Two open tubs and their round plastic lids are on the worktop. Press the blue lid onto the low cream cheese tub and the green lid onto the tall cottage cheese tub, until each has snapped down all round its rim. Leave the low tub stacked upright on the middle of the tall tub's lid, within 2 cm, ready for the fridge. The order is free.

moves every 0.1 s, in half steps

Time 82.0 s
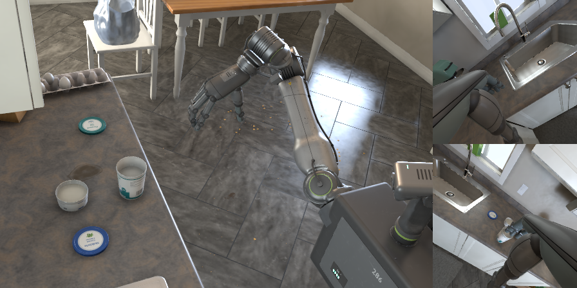C540 R528696505500600500408500460114t518487647i525624648m505625649r485625645l467623622e583689580 L599717300500600500592500540115t518513647i525376648m505376649r485375645l467377622e709663305

R503498500 L503498500
R503494500e500496500 L503494500
R503484500e499486499 L503484500e499484501
R503468500e494472500 L503468500e500468500
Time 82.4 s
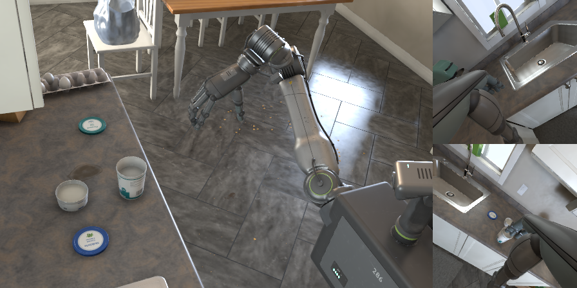C540 R528694505500600500408500460114t518487647i525624648m505625649r485625645l467623622e583688580 L599716300500600500592500540115t518513647i525376648m505376649r485375645l467377622e709662305

R501450501e513444498 L501450501e500452503
R503434500e537416493 L503436500e500438508
R504428501e542408493 L503430500e499434510
R504434501e524424495 L504436498e499438507
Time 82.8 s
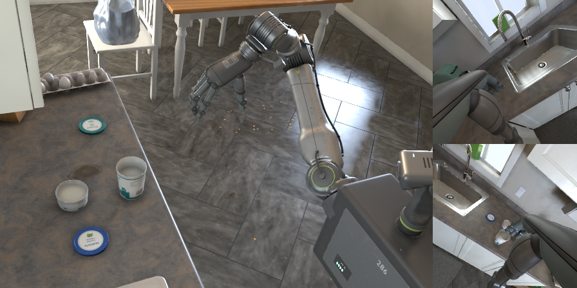C540 R528684505500600500408500460114t518487647i525624648m505625649r485625645l467623622e588676579 L599706300500600500592500540115t518513647i525376648m505376649r485375645l467377622e709653306

R503442500e504442498 L503442500e499444501
R500446500e500446500 L501446501e500446500
R500448500e497448500 L501448501e499446499
R503444500e503444500 L503446500e499446501
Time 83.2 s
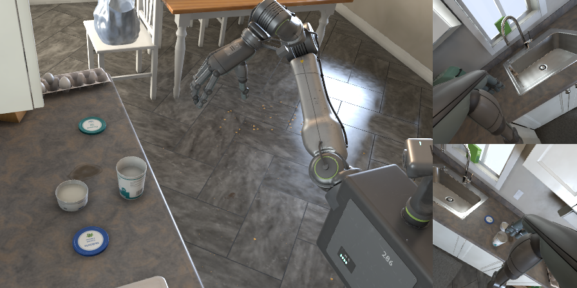C540 R528676505500600500408500460114t518487647i525624648m505625649r485625645l467623622e589666579 L599698300500600500592500540115t518513647i525376648m505376649r485375645l467377622e709644306

R506444500e499448501 L503446500e500446500
R503446500e496450502 L503446500e499446499
R503454500e468472505 L503456500e498450493
R501470501e455494507 L501470501e498464490
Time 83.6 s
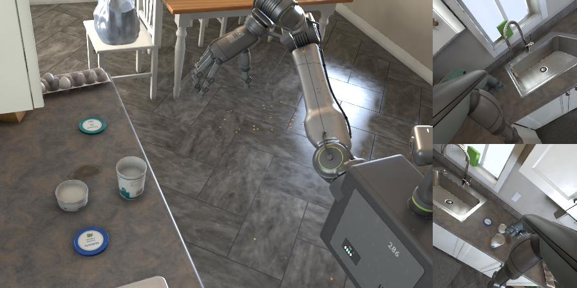C540 R528666505500600500408500460114t518487647i525624648m505625649r485625645l467623622e587658579 L599688300500600500591500540115t518513647i525376648m505376649r485375645l467377622e709635306

Re462506505
hold
hold
L506496500
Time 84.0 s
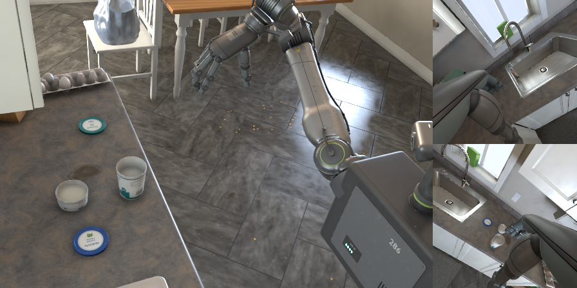C540 R528666505500600500408500460114t518487647i525624648m505625649r485625645l467623622e582659580 L599687300500600500592500540115t518513647i525376648m505376649r485375645l467377622e709633305

hold
R503498500
R499496501t500502501i500498501m500498500r500498500l500499501
R479488508496500504500i500499500m500499500r500497500l500498501
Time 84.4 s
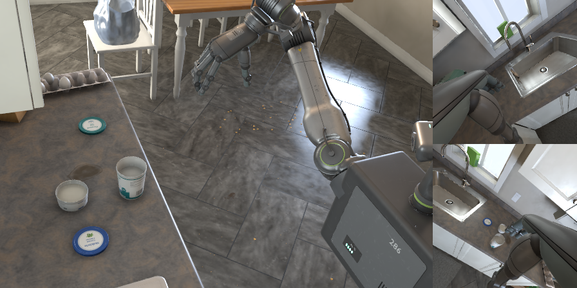C540 R528666505500600500408500460114t518488647i525624649m505624649r485625645l467623623e584658580 L599687300500600500592500540115t518513647i525376648m505376649r485375645l467377622e709633305

R457474517492498509500t500510503i500495502m500497501
R430466525486498512500t500501500i500499500m500498500e421554497
R409460533483500515500e433544495
R394460537482500516500e446536493
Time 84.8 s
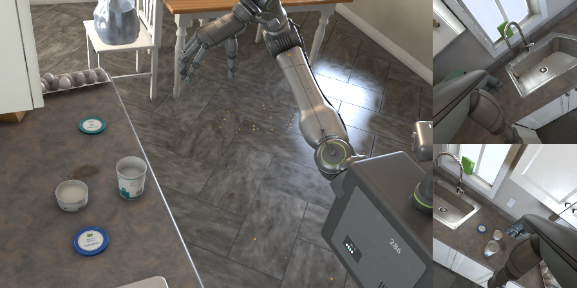C540 R515660509494599492409491459112t518491648i525621649m505621649r485622645l467621623e574665579 L599687300500600500592500540115t518513647i525376648m505376649r485375645l467377622e709633305

R387462545484502518500e476516497
R384468550485504519500e476516497 L506498500
R382476556485506519500e457532493
R379486562486508517500e444544489
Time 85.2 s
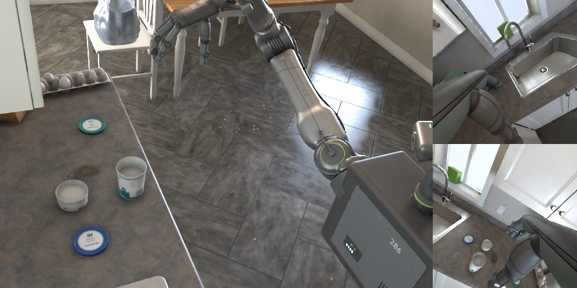C540 R495655517484597483410479462113t518490647i525621649m505621649r485622645l467621623e569668579 L599687300500600500592500540115t518513647i525376648m505376649r485375645l467377622e709633305

R379498565488510516500e437548485
R379508568491512513500e443546485
R385516570492512512500
R389526572495512509500
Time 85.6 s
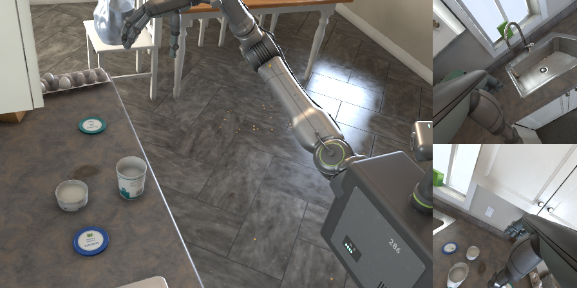C540 R474657528477595478409471469113t518490647i525621649m505621649r485622645l467621623e559676576 L599687300500600500592500540115t518513647i525376648m505376649r485375645l467377622e709633305

R392536571496514507500
R395548571497514506500
R399558570499514504500
R405568570500514503500
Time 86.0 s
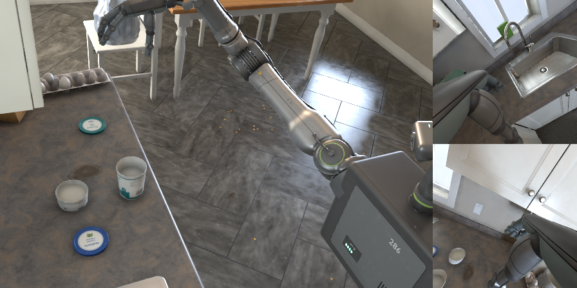C540 R456665540474594477408468477113t518490647i525621649m505621649r485622645l467621623e551684573 L599687300500600500592500540115t518513647i525376648m505376649r485375645l467377622e709633304

R410574569503514500500
R417582568504514498500
R423590565504514496500
R428596562505514494500
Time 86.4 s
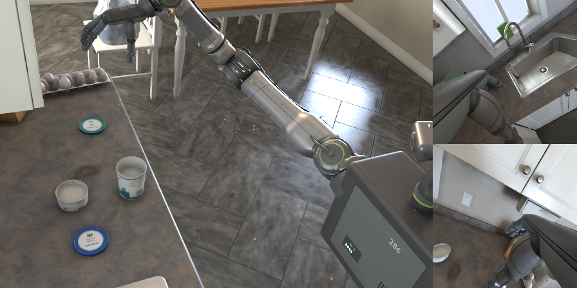C540 R442679551474594480406470483113t518490647i525621649m505621649r485622645l467621623e544691569 L599687300500600500592500540115t518513647i525376648m505376649r485375645l467377622e709633304

R434602559507514493500
R440608556508512491500
R445612553508512491500
R452618548510510490500
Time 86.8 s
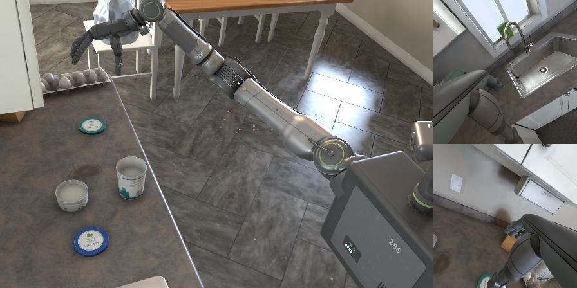C540 R432695560477596484404475488113t518490647i525621649m505621649r485622645l467621623e538698565 L599687300500600500592500540115t518513647i525376648m505376649r485375645l467377622e710633304

R460622545511510488500
R466624542512508487500
R472626539511508485500
R478628535512506484500
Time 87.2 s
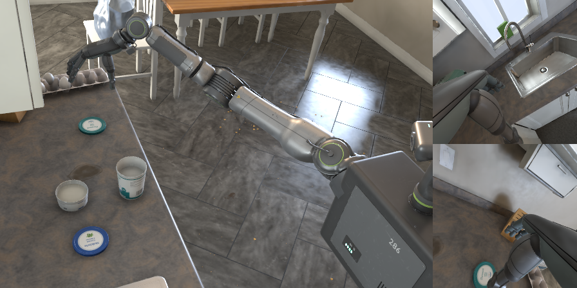C540 R425719568486599491401485492113t518490647i525621649m505621649r485622645l467621623e533705561 L599687300500600500592500540115t518513647i525376648m505376649r485375645l467377622e710633304

R484630529512504484500
R491626524512504484500
R495620520511502485500
R500606514508502488500
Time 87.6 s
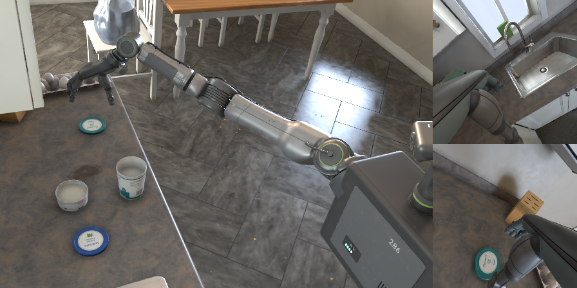C540 R424741573495600497400495493113t518490647i525621649m505621649r485622645l467621623e530711556 L599687300500600500592500540115t518513647i525376648m505376649r485375645l467377622e710633304

R502590510508500491500
R504574504505500494500
R504556504
R506536500
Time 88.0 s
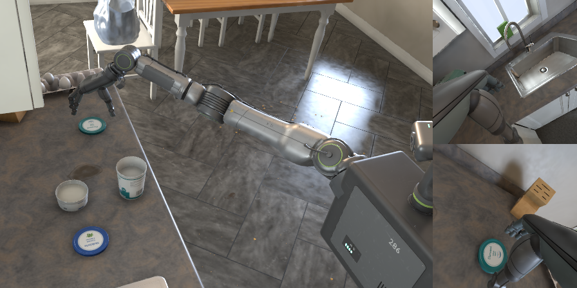C540 R424754574499600500400499493113t518490647i525621649m505621649r485622645l467621623e529717555 L599687300500600500592500540115t518513647i525376648m505376649r485375645l467377622e710633304

hold
hold
hold
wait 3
R506494500
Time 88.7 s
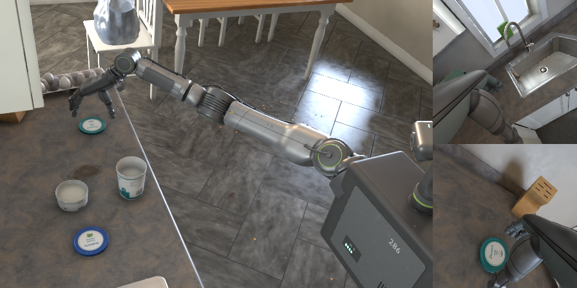C540 R424755574498600500400498493113t518490647i525621649m505621649r485622645l467621623e530719555 L599687300500600500592500540115t518513647i525376648m505376649r485375645l467377622e710633304

R507492498
hold
hold
hold
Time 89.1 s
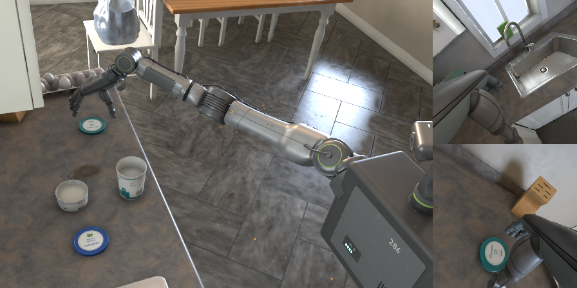C540 R424755574498600500400498493113t518490647i525621649m505621649r485622645l467621623e530719556 L599687300500600500592500540115t518513647i525376648m505376649r485375645l467377622e710633304

R500514494
R497530492
R498544490
R500544494
